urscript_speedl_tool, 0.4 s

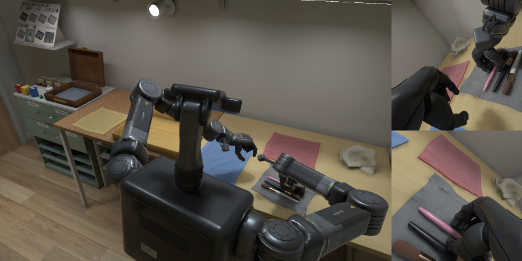R 382 831 872, 4 100 5, 60 -6 80, 22, tips 15 28 124, 21 65 125, 4 65 125, -13 65 121, -28 67 109. L 228 739 943, 34 94 6, -92 34 -18, 21, tips 15 -21 124, 15 -72 126, 6 -44 75, -10 -40 66, -21 -39 60. Base. Camera 1602, 0 54 84, 100 1 0

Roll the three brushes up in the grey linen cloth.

speedl(in_tool([-0.002, 0.007, -0.058, 0.00, 0.00, 0.00]), a=5) # right
rq_move(175) # right
set_thumb([0.000, 0.000, 0.000]) # right
set_index([0.000, 0.000, 0.000]) # right
set_middle([0.000, 0.000, 0.000]) # right
set_ring([0.000, 0.000, 0.000]) # right
set_little([0.000, 0.000, 0.000]) # right
speedl(in_tool([0.000, 0.000, 0.000, 0.00, 0.00, 0.00]), a=5) # left
rq_move(199) # left
set_thumb([0.000, 0.000, 0.000]) # left
set_index([0.000, 0.000, 0.000]) # left
set_middle([0.000, 0.000, 0.000]) # left
set_ring([0.000, 0.000, 0.000]) # left
set_little([0.000, 0.000, 0.000]) # left
set_base([0.000, 0.000, 0.000])
